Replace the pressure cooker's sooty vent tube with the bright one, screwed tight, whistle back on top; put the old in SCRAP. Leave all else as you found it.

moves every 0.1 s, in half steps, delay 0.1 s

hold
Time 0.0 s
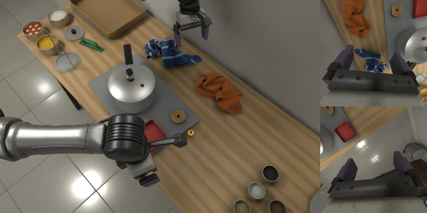C562 R488656293513599502536497407094e401614301 L527678416510594467405500470094e459659477

B495500500
B486500500
B478500500
B480501500
hold
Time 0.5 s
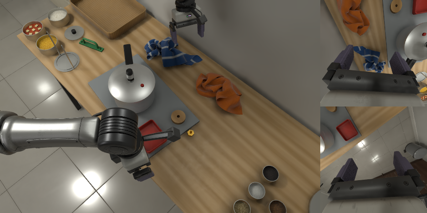C562 R484656297513599502536497407094e398614305 L522678420510594467405500470094e456659480

hold
hold
hold
hold
hold
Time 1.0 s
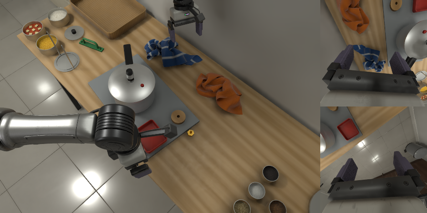C562 R483656298513599502536497407094e396614306 L522678421510594467405500470094e454659482

R500500500504526501500 L487500493498502500460
R500500500508554502500 L468498485496504499500
R500500500510578502500 L444498472494506499500
R500500500512592502500 L426496461492508498500
R498500500514600501500 L413498456490510498500e439496500
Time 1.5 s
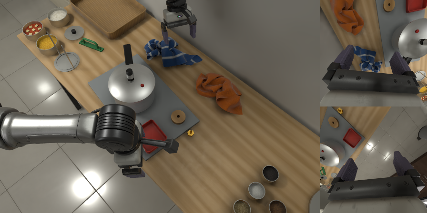C562 R484656298513599502485504401094e397617308 L511678416510592463403500474086e446659481

R498502500514604501500 L407498453490512498500e436494503
R500500500514604503500 L405500454490512498500e433490501
R502500500514602503500e511526527 L406500452488512500500e431488498
R500500500512602502500 L406504452488512500500e433484501
R500502502514604503500 L407506453488512498500e436484501
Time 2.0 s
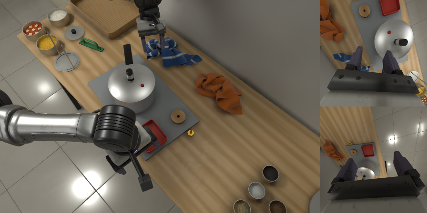C562 R483656298513599502411513455094e399624314 L486678403507588453401500485054e428656482

R500500500514604503500e504512511 L411508456490510498500e440482502
R500500500512600502500 L418510459490510500500e449482502
R500498498510586502500e498496498 L437508467492508500500e463484503
R502500502510566500500 L459506480496506499500
R500500498506538501500 L482502490498502500500
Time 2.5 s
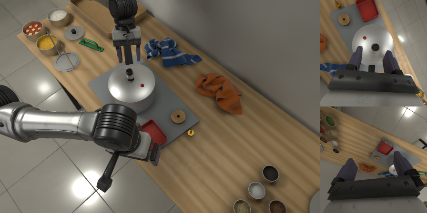C562 R483656298513599502407512536094e399625316 L468680394504584446400500493054e416652482

R500502500502514500500 L495502497
hold
L500500500
hold
hold
L501510496500500500490
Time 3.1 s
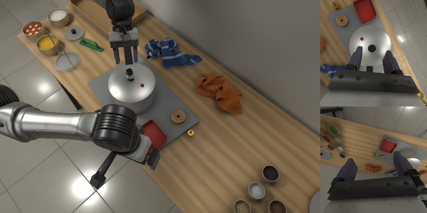C562 R483656298513599502410511542094e399626317 L467680393504584446400500493054e415652482

L502524490
L504538482
L504546478
L504548480
L501544484e511506494
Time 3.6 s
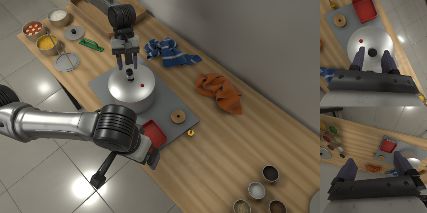C562 R483656298513599502410511541094e399626317 L468688389504584446400500493044e417653479

L500536490
L502528492
L501516496
hold
hold
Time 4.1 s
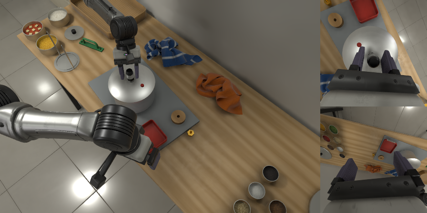C562 R483656298513599502410511541094e399626317 L468696387504584446400500493044e418654478

L500500500500500500460
L500500500500500500460
L500500500500500500460
hold
L500500500500500500465
hold
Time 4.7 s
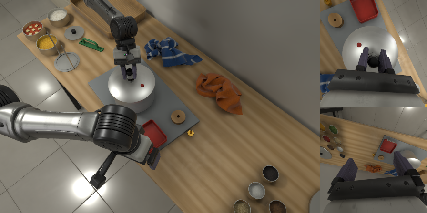C562 R483656298513599502410511541094e399626317 L468696387504584446400500493027e418654478

hold
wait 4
R497504516500502500460 L500490500
R495512536500504498460 L500478500
R490522561502508498460e476520509 L498470502
R486528579502512498460e470522508 L502466502
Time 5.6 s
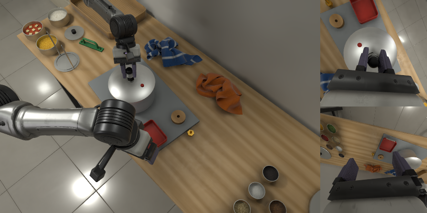C562 R483658303514599502411512543084e398628318 L468693387504584446400500493027e418654478

R483534593503516496462e469534522 L512464513500492500500
R484538601503516496500 L527464528500484500500
R483538605505516497500 L545478548500474500500e491494515
R483536603505514497500e478532528 L563492562500466500500e492496519
R484536601503514496500e479526524 L570498569500462500500e489494516
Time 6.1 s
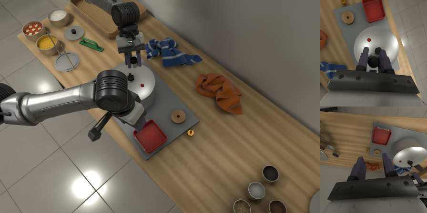C562 R478668332517598502419513557042e390639326 L477685397513584448403500475027e415652480

R482538598503516496500 L568500569500462500500e488492510
R483538603505516497500 L567500571500462498500e491494506
R485538603505514497500 L569500573500462498500e493498503
R484536601503514496500 L567500571500460500500e498500498
R484536601503516496500 L568500569500460500500e503502495
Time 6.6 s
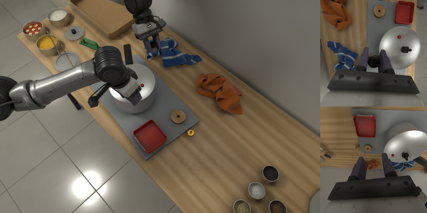C562 R473678358521598502428514568042e386648339 L495685415531584455418499443027e414651482

R484536601505516497500 L566500568500464498500e506504491
R484536601505516497500 L561500563500466498500e508506489
R483534596503514496500e488524559 L545500548500472500500e510504492
R484532589502512498500e499508524 L530500533502482500500
R489526567502510498500e511496496 L515500515502492500500
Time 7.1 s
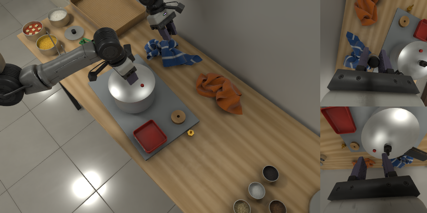C562 R469687385524597502438513578042e383655354 L509685430542584465436500423027e416652480

R494516542500508498500e513494486
R496508520e508496489
hold
R500500500 L500498500
hold
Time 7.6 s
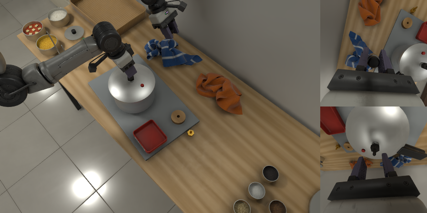C562 R468689390525597501441514580042e385654352 L510685430542584466437500422027e416653480

hold
hold
R500504500501500504500
R500512500500500512500
R502522500498500520500
R502530500497500526500
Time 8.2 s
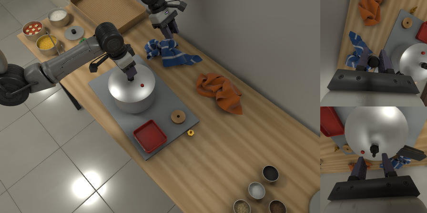C562 R468691390519598501441510580042e386654352 L510685430542584466437500423027e416653480

R500534500499500526500
R500534500499500524500
R500534500499500514500
R500532500499500506500
R498520500
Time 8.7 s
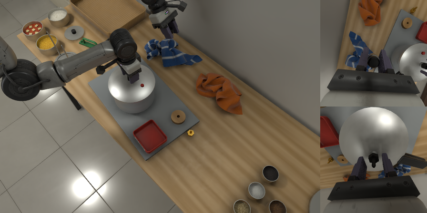C562 R468700390501600500440500580042e394653356 L510685430542584466437500423027e416653480

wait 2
R500500500500500500460
R498500500500500500460
R500500500500500500460
hold
R500500500500500500467
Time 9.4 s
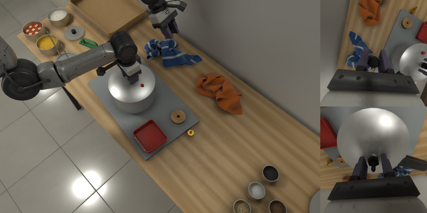C562 R468702390500600500440500580028e394653357 L510685430542584466437500423027e416653480

hold
hold
hold
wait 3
R500500500500484500500
R500500500500470500500
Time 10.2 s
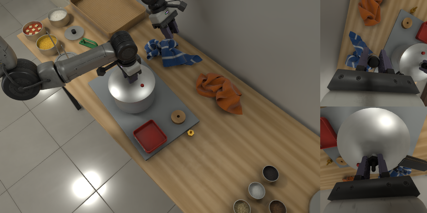C562 R468702390500600500437500578023e394653356 L510685430542584466437500423027e416653480

R500500500500474500500
hold
hold
R500500500500470500500
R500500500500440500500
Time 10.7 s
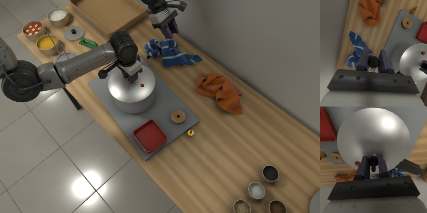C562 R468702390500600500428500569023e395652355 L510685430542584466437500423027e416653480

R500500500500414500500
R500500500500398500500
R500500500500390500500
R500500500500388500500e538460453
R500500498500388500500
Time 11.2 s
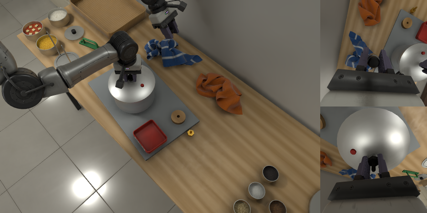C562 R468701390500600500401500490023e401646345 L510685430542584466437500423027e416653480

R500500498500388500500
R502500500500388500500
R502500500500388500500
R502500500500388500500
R502500500500388500500
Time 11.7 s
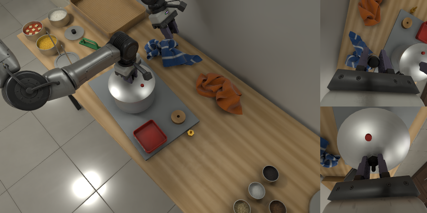C562 R468701390500600500457500410023e411635335 L509685430542584466437500423027e416653480

R502500500500386500500
R502500500500386500500e544452484
R502500500500388500500
R502500500500388500500
R502500500500388500500
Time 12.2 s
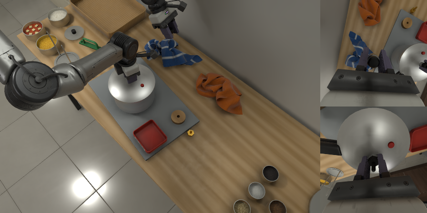C562 R468701390500600500564500423023e424622330 L510685430542584466437500423027e416653480

R502500500500388500500
R502500500500386500500
R502500500500386500500
R502500502500388500500e539454510
R500500500500388500500
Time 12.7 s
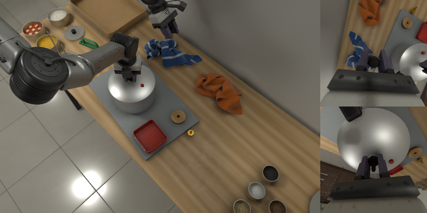C562 R468701390500600500600500506023e431613330 L510685430542584466437500423027e416653480

R500500500500388500500e517480506
R500500500500388500500e500502500
R500500500500388500500e500502500
R500500500500386500500e504498503
R500500500500386500500e498502500
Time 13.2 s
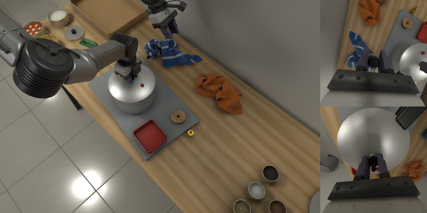C562 R468701390500600500547500588023e436608332 L510685430542584466437500423027e416653480

R500500500500388500500e502500502
R500500500500388500500e504496501
R500500500500390500500
R500500500500406500500
R500500500500426500514
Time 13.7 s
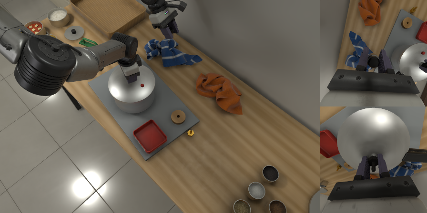C562 R468701390500600500450500587023e437606332 L510685430542584466437500423027e416653480

R500500500500458500500
hold
hold
R500500500
hold
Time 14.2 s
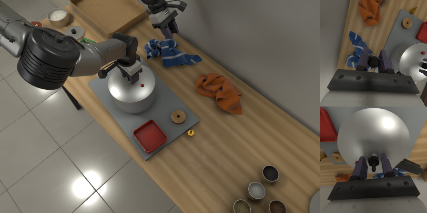C562 R468701390500600500430500571037e440602334 L510685430542584466437500423027e416653480

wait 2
R500500500500526500500
R500500500500558500500
R500500500500586500500
R500500500500602500500
R500500500500610500500e460546488
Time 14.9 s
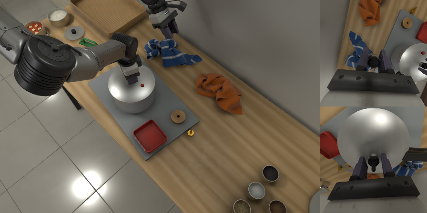C562 R468701390500600500469500595037e437606332 L510685430542584466437500423027e416653480

R500500500500612500500
R500502500500614500500
R500502500500612500500
R500500500500612500500
R500500500500612500500
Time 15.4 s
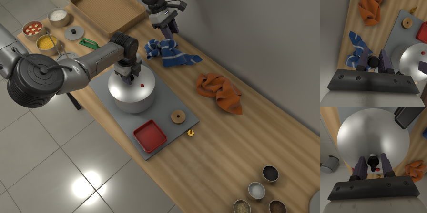C562 R468701390500600500573500568037e425620330 L510685430542584466437500423027e416652480

R500500500500612500500
R500500500498612500500
R500500500498614500500
R500500500500614498500
R500500500500612498500
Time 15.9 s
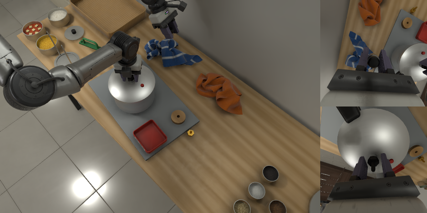C562 R468701390500600500598500482037e417629332 L510685430542584466437500423027e416652480

R500500502500612500500
R500502502500612500500
R500502500500612500500e459546533
R500500500500612500500
R500500502500612500500
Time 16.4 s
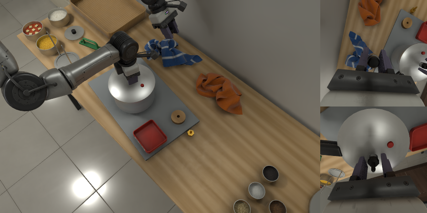C562 R468701390500600500525501403037e405642340 L509685430542584466437500423027e416653480

R500500500498612500500
R500500500498612500500e478522530
R500500500500612500500e492508511
R502500498500612498500e500500498
R502500498500614500500e500500500
